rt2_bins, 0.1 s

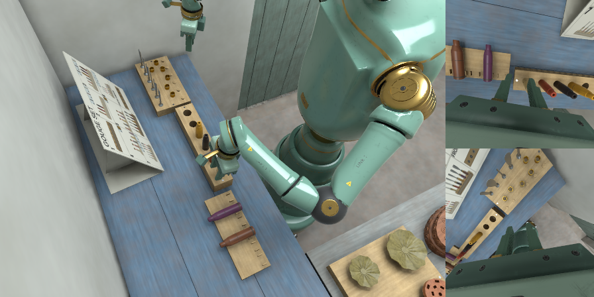R 498 -263 1016, 6 -1 -100, -34 -94 -1, 26. L 488 182 907, 17 -3 -98, 15 -99 5, 33. Base. Camera 621 643 1814, -16 -50 -85, -98 21 6

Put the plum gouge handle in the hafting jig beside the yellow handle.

0 128 128 128 128 128 128 194 129 138 121 127 143 130 177 128 128 128
